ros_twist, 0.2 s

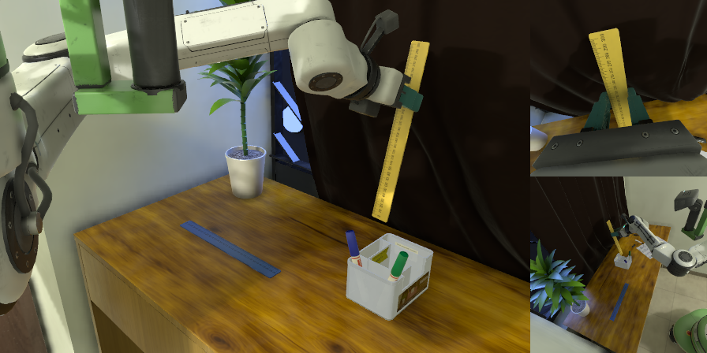R 768 517 369, 68 60 -42, 66 -75 0, 33. Camera 556 -260 579, -2 91 -41, 100 2 -2

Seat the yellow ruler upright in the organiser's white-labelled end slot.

twist: {linear: {x: 0.132, y: 0.037, z: -0.080}, angular: {x: 0.19, y: -0.28, z: -0.48}}
gripper: {position: 0.027}
